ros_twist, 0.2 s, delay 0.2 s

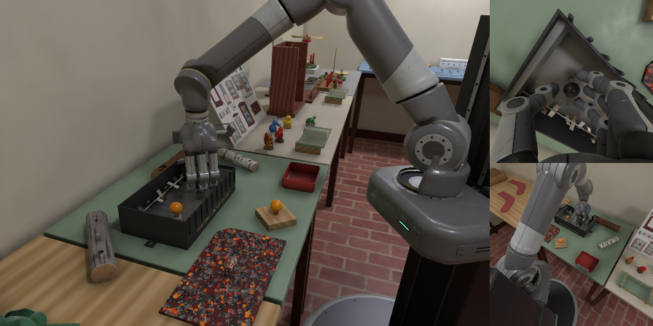R 563 -255 59, 0 0 -100, -13 99 0, 44, tips 0 -35 176, 30 17 178, 0 33 178, -30 17 178. Base. Camera 618 625 528, -18 -89 -43, -98 19 2

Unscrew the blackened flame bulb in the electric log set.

twist: {linear: {x: 0.000, y: 0.000, z: 0.000}, angular: {x: -0.04, y: -0.01, z: -2.06}}
gripper: {position: 0.044}
thumb: {thumb_x: 0.000, thumb_y: 0.000, thumb_z: 0.000}
index: {index_x: 0.000, index_y: 0.000, index_z: 0.000}
middle: {middle_x: 0.000, middle_y: 0.000, middle_z: 0.000}
ring: {ring_x: 0.000, ring_y: 0.000, ring_z: 0.000}
cmd_vel: {linear: {x: 0.000, y: 0.000}, angular: {z: 0.00}}
